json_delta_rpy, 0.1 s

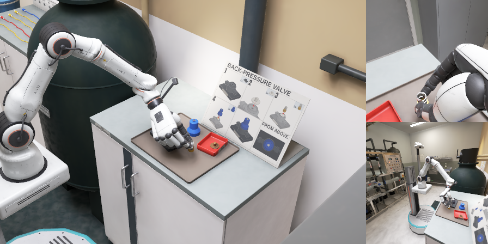R 574 -372 936, 43 -47 -77, -74 -67 0, 4, tips 21 47 176, 23 83 178, 9 62 94, -14 58 84, -30 58 76. Camera -477 -1286 2055, 60 54 -59, 68 -73 2

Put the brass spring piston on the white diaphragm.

{"arm": {"position": {"x": -2.4, "y": 19.9, "z": 10.2}, "rotation": {"roll": -0.2, "pitch": 0.1, "yaw": 2.2}, "grip": 0.00, "middle": {"middle_x": 0.0, "middle_y": 0.1, "middle_z": -1.1}, "ring": {"ring_x": 0.0, "ring_y": 0.3, "ring_z": -1.1}}}
